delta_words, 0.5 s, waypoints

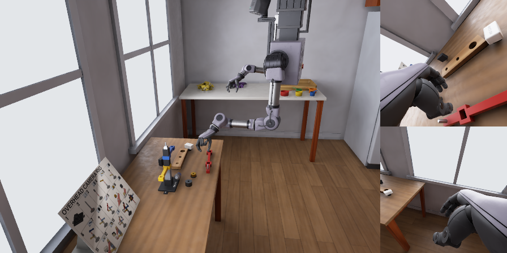R 339 598 2227, -13 88 -45, -96 0 27, 48, tips 15 16 124, 23 78 126, 5 79 125, -11 40 66, -27 38 59. L 55 794 1531, -5 94 -34, 99 8 9, 34, tips 15 -22 125, 23 -71 125, 5 -72 125, -11 -40 66, -27 -38 59. Base. Camera 897, -2 38 92, 100 5 0

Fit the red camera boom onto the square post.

R right 0 tipaway 0 open 1t500500500i501500500m500500500r500500499l500500500 L right 31 down 34 away 37 tipnear 6 cw 10 tipright 4 open 1t500500500i500500500m500500500r500500500l500500500
